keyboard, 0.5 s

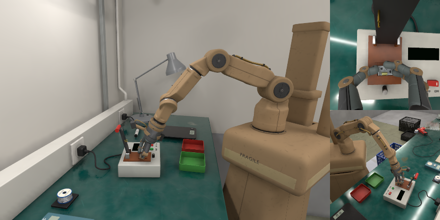R -81 361 695, -43 90 5, -10 -11 99, 15, tips 0 -18 108, 10 4 109, -10 19 110. Camera 422, 1 25 97, 100 -3 0

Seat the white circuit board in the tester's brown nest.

> f1 z3 thumb 0 -4 1 index 0 2 0 middle 0 6 2
